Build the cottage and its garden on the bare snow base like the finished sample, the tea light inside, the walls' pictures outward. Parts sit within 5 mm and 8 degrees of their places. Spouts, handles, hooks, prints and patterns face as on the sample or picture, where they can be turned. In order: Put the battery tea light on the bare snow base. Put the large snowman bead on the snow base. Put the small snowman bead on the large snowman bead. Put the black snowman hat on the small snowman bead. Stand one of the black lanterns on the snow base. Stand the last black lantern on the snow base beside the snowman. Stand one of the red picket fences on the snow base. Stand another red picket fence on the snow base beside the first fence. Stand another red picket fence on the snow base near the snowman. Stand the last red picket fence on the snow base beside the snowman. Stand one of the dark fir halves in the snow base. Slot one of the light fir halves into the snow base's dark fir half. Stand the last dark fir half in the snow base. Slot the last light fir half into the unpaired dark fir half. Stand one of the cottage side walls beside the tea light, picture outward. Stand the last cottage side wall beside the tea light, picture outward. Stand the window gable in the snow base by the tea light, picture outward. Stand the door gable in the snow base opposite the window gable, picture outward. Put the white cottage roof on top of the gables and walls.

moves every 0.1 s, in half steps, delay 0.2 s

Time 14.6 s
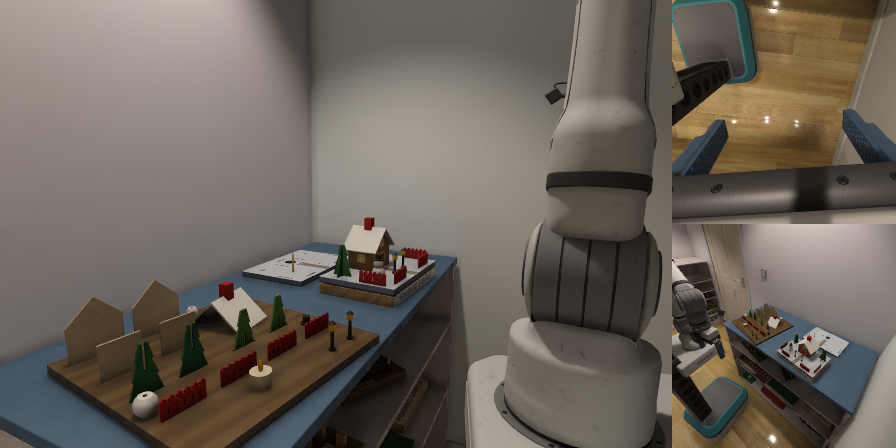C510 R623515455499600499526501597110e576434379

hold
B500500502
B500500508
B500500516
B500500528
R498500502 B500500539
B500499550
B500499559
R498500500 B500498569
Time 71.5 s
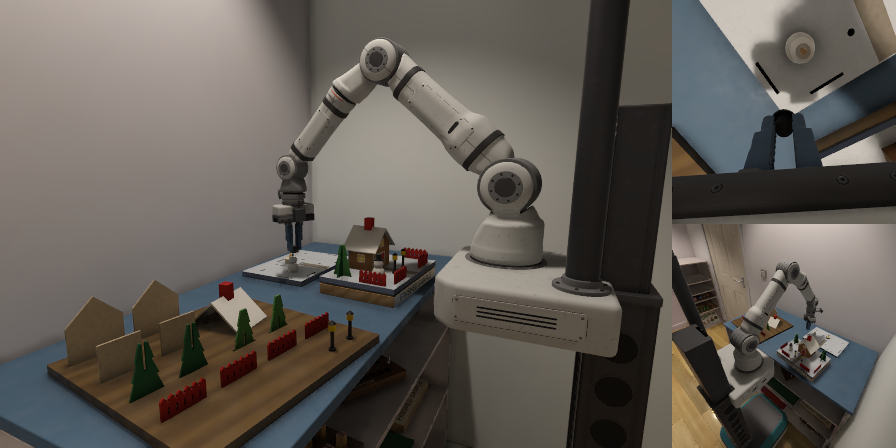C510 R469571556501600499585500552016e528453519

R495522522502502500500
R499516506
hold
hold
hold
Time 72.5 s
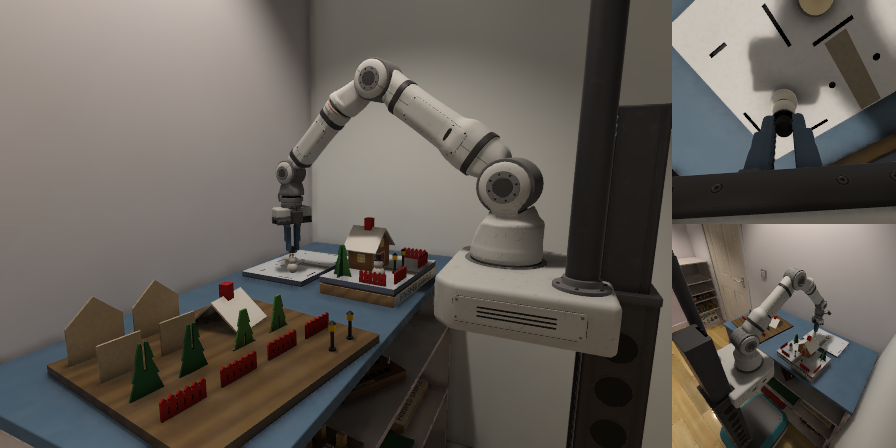C510 R468577566501600500586499551016e526459524

R500510500
R500510500
R500510500
R500506500
hold
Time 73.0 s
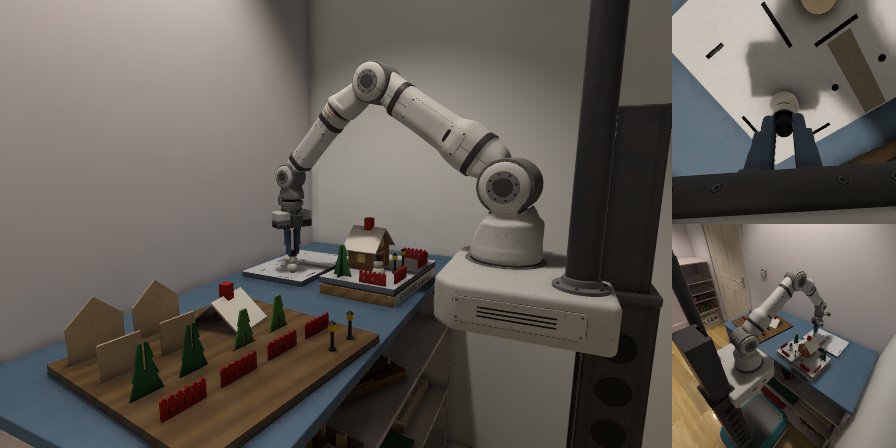C510 R468579566501600500586499551016e525460525

hold
R502502500500500500517
hold
hold
R500500500
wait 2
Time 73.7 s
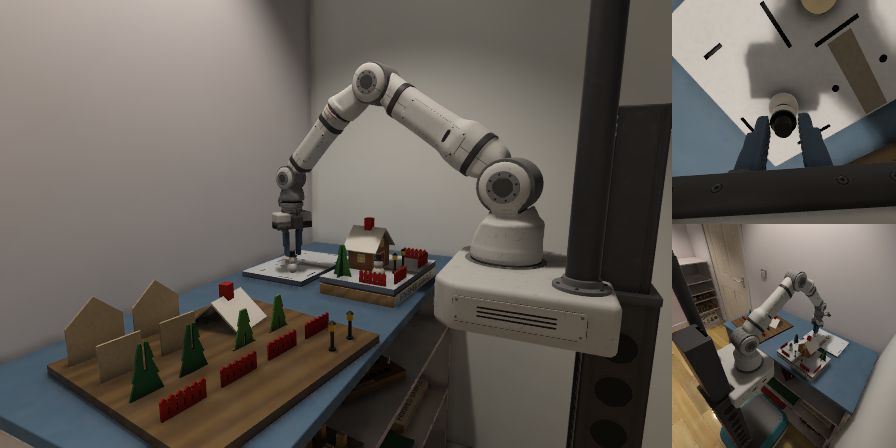C510 R468580566501600500586499551033e525461525

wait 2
R500486500
R501472496
R508458479
R517454457500498500500
R526466426500496500500
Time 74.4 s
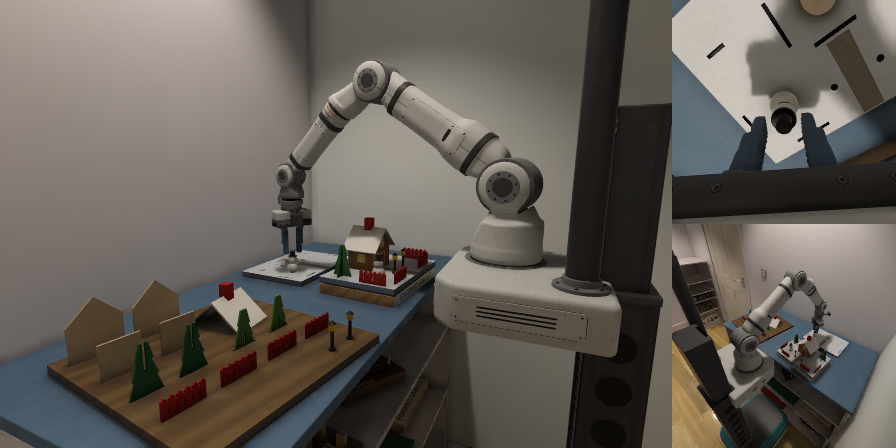C510 R468576565501600500586499551033e527457523

R534484399500496500500
R540496386500496500500
R541498382500496500500
R543500382498494500500
R542500380498494500500
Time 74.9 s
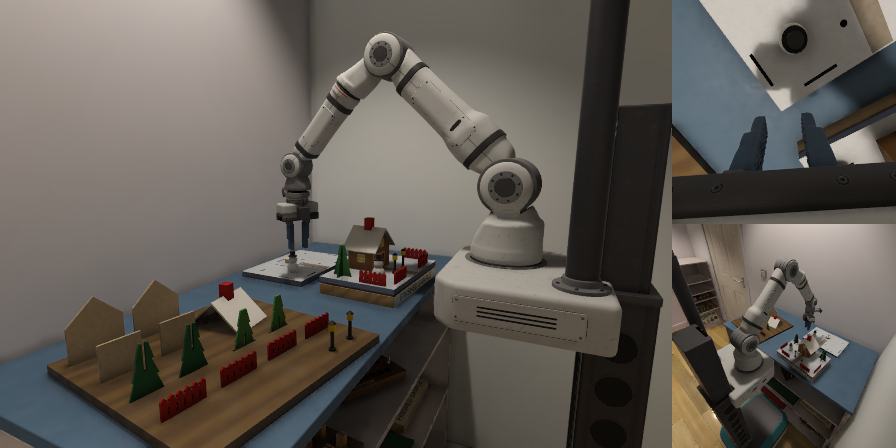C510 R476570542500600500584499554033e533444509

R542502380
R542502380500496500500
R543502382500494500500
R543500382498494500500
R541500382498496500500
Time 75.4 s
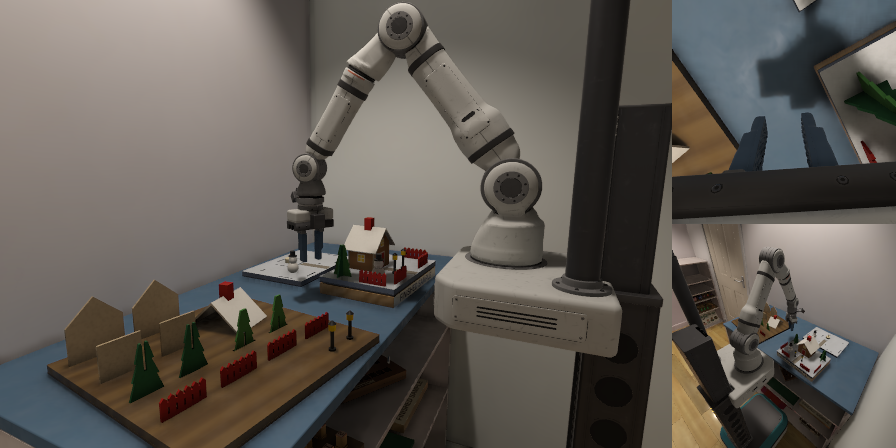C510 R487571511500600501582499557033e538435492

R542500380498496500500
R542500380498496500500
R542500380498494500500
R542502380
R539502384498496500500
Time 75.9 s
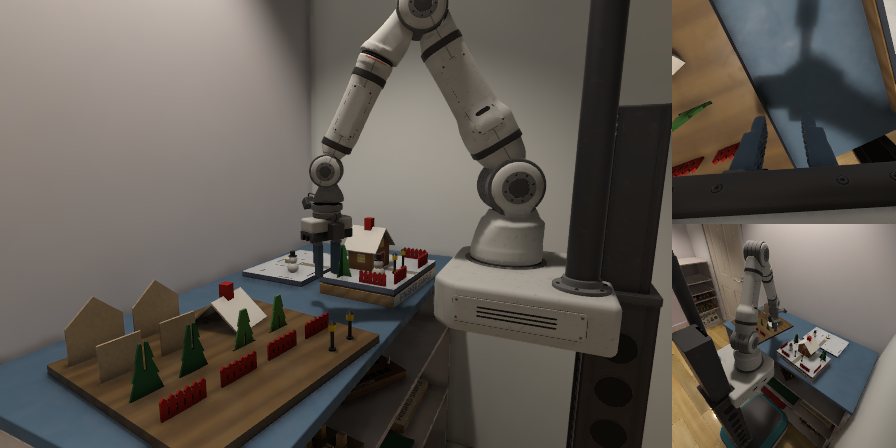C510 R498571480500600501580499561033e544430477

R534508395498496500500
R528514414498496500500
R518520444
R508522473
R502516492
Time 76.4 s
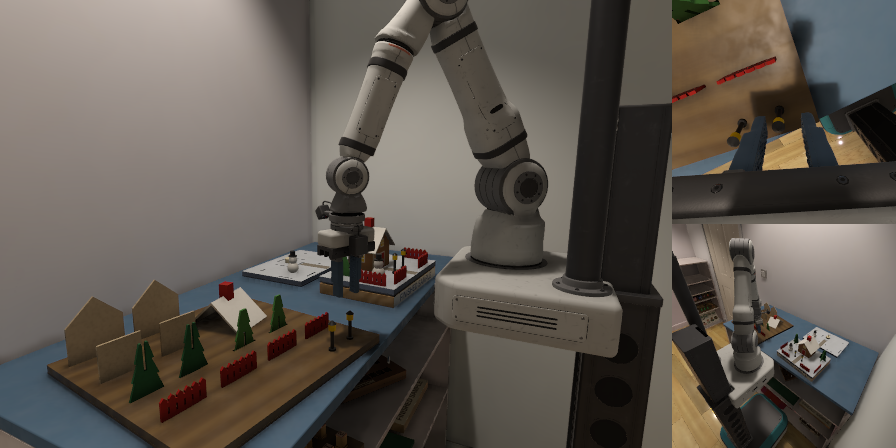C510 R507573453500600501577499564033e546431464

R500506498
hold
hold
R498510500
R500522500
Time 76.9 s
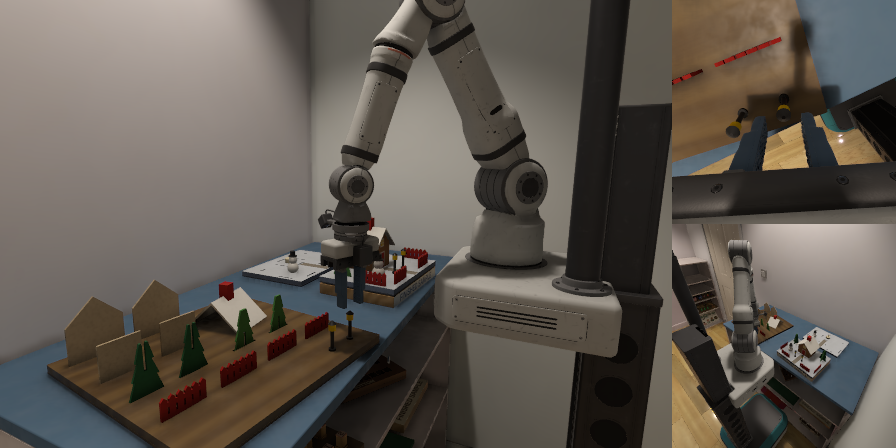C510 R507575451500600500577500564033e544432463

R500536500
R500540500
R500532500
R500518500
R500506500
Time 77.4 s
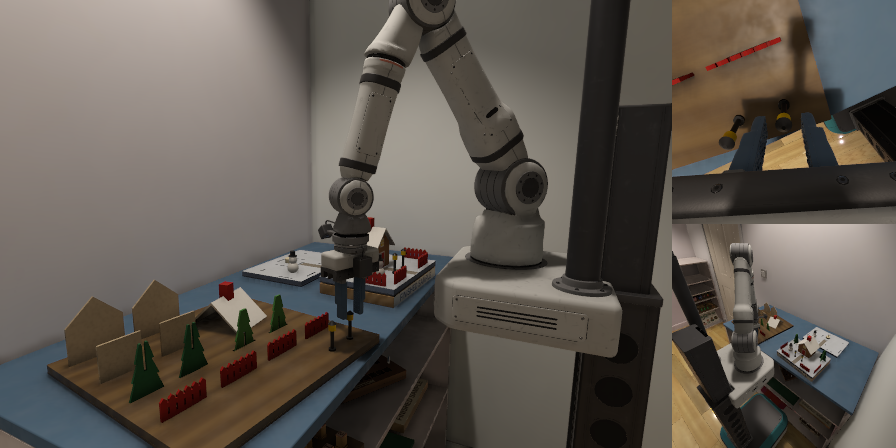C510 R507583451501600500577499564033e536437460

hold
hold
R500500500500500500468
hold
hold
hold
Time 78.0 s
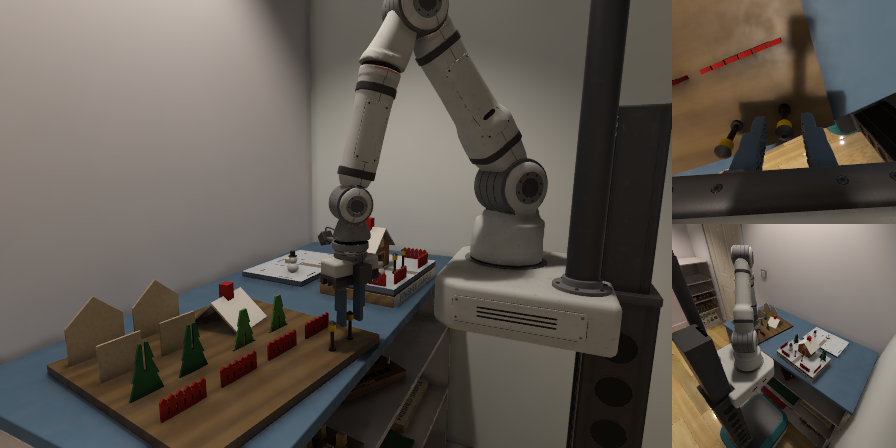C510 R507584451501600500577500564033e536437460

hold
hold
hold
hold
R500480500
R500460502
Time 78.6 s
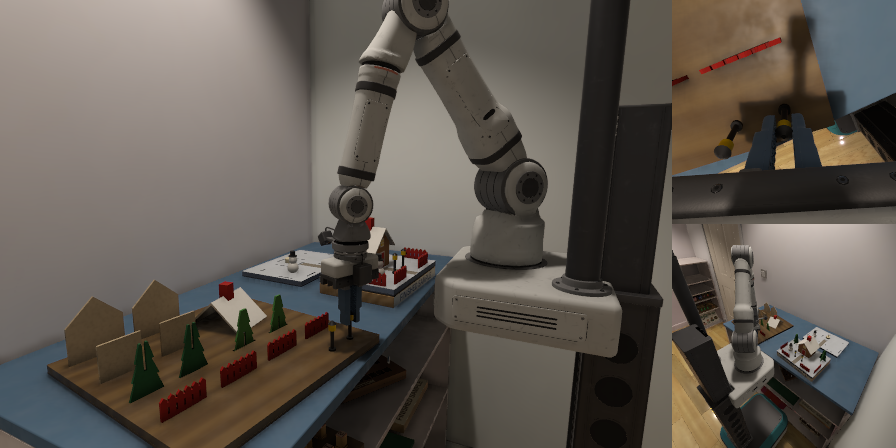C510 R507584451501600500577500564015e536437460

R499440512
R498430528
R491428561
R486434595502502498500
R481450619502504498500
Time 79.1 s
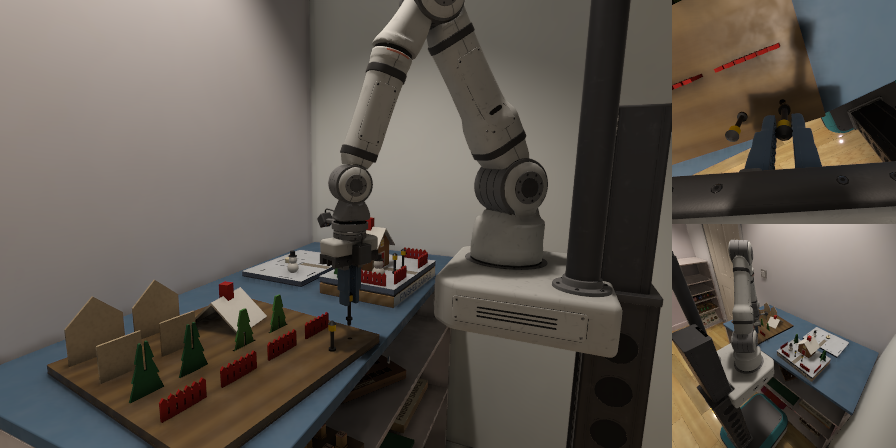C510 R507571455500600500577500564015e549428468

R479466626502506500500
R479476630
R480480633502504500500
R480480635502504500500
R478482632502504500500
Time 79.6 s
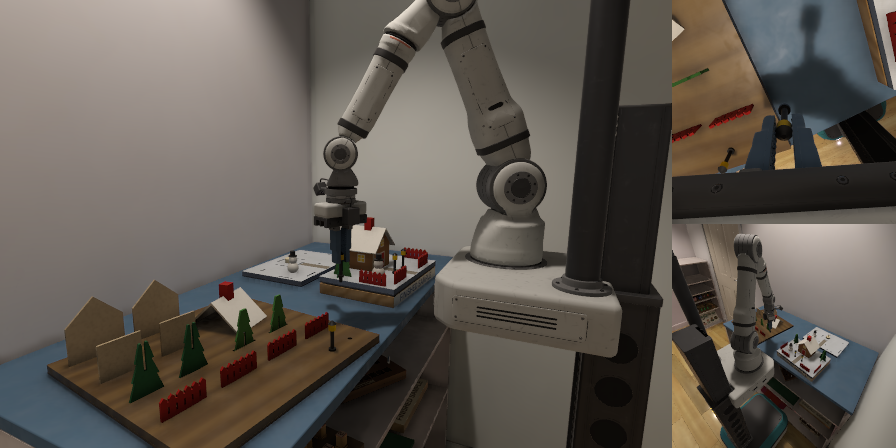C510 R502560486500600499579500561015e555425482

R478482632502504498500
R480482633502504498500
R480482635502504500500
R480486633502506500500
R478490632
